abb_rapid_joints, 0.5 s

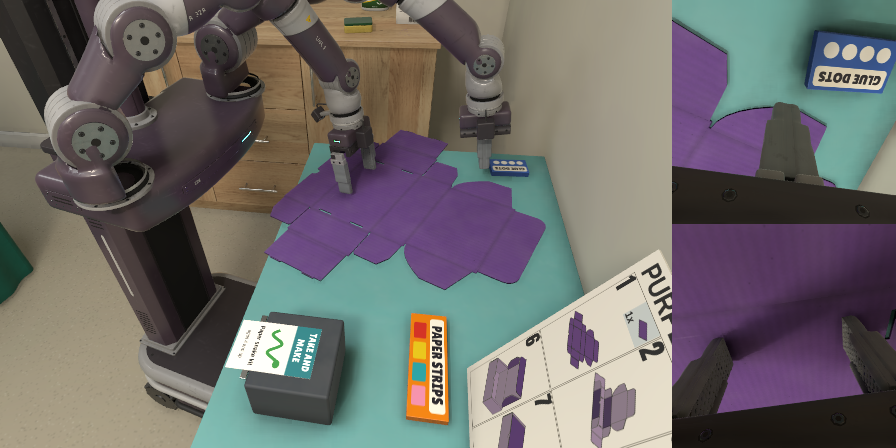R joints -55 43 18 85 -17 31 80, 356 169 17, 17 -3 -99, 18 98 0, 94. L joints 7 50 16 62 -1 43 -84, 608 262 50, 15 3 -99, 96 21 15, 0. Torso joints 603. Base. Camera 647 -602 599, -31 68 -66, 92 38 -4
T_ROB_R: MoveAbsJ [-54.7,42.6,17.7,85.3,-17.5,31.3,79.7], vmax, fine, tool0;
T_ROB_R: g_MoveTo 93.8;
T_ROB_L: MoveAbsJ [7.2,50.1,16.0,61.6,-1.1,43.3,-84.1], vmax, fine, tool0;
T_ROB_L: g_MoveTo 0.0;
Set_torso [602.5];
Set_base [0.0,0.0,0.0];

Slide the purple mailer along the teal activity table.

T_ROB_R: MoveAbsJ [-53.3,36.0,21.9,94.5,-21.1,23.2,74.2], vmax, fine, tool0;
T_ROB_R: g_MoveTo 94.0;
T_ROB_L: MoveAbsJ [7.2,50.1,15.9,61.6,-1.1,43.4,-84.0], vmax, fine, tool0;
Set_base [0.2,0.0,0.0];
